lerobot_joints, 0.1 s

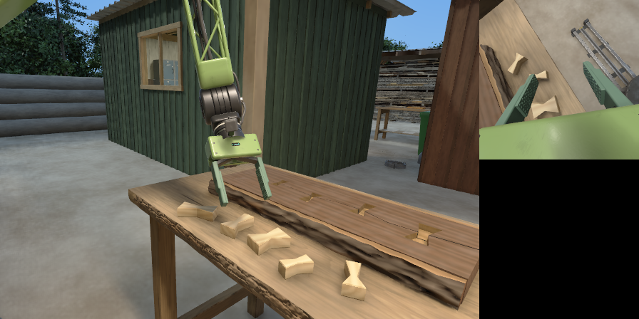R joints 6 46 122 -84 43 -16, 726 -239 1026, 1 -68 -73, -100 1 -2, 84. Torso joints 816. Base. Camera 502 -739 1245, 37 90 -25, 93 -38 3
{"j1.pos": 6.4, "j2.pos": 45.8, "j3.pos": 122.2, "j4.pos": -84.3, "j5.pos": 42.8, "j6.pos": -15.6, "grip.pos": 81, "t1.pos": 815.6, "forward.pos": 0.0, "left.pos": 0.0, "turn_left.pos": 0.0}

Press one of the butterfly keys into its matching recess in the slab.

{"j1.pos": 6.6, "j2.pos": 50.5, "j3.pos": 116.9, "j4.pos": -84.9, "j5.pos": 47.0, "j6.pos": -15.6, "grip.pos": 81, "t1.pos": 815.6, "forward.pos": 0.0, "left.pos": 0.2, "turn_left.pos": 0.0}
